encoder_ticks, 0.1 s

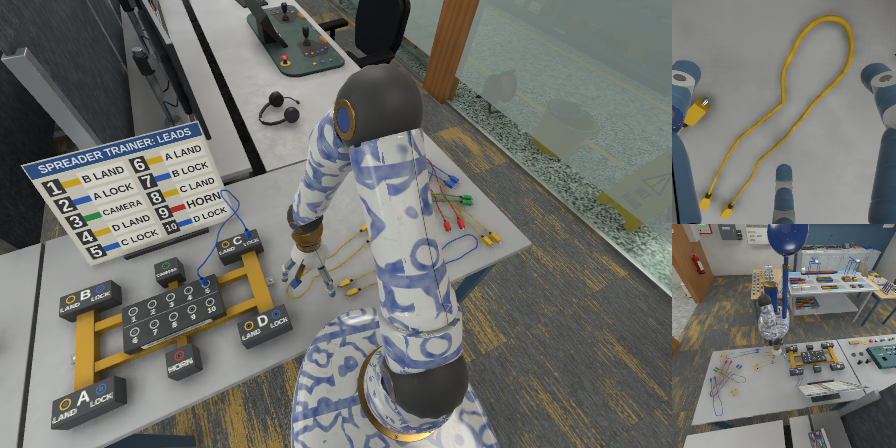R joints -3 36 17 129 -30 19 17, 388 111 836, -1 1 -100, 87 49 0, 136, tips 0 -79 148, 65 37 149, -64 37 149. Torso joints 570. Base. Camera 11 134 1584, 56 -13 -81, -23 -97 0
2013,2455,2244,3517,1703,2266,2241,136,0,-79,148,65,37,149,-64,37,149,570,0,0,2048

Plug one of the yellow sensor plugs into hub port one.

2013,2455,2243,3517,1703,2266,2242,142,0,-83,147,71,41,146,-71,41,146,570,0,0,2048
